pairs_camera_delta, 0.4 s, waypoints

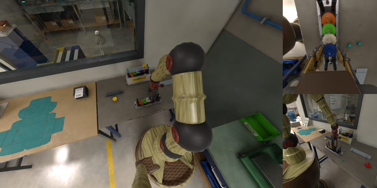R 105 33 943, 0 54 84, -28 -81 52, 51. Base. Camera 891, 0 -54 -84

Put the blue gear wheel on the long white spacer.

position x=+0 y=+3 z=+5 rotation rx=+0.8 ry=+0.3 rz=-0.1 grip=+14 | base forward=+0 left=+0 turn_left=+0.0
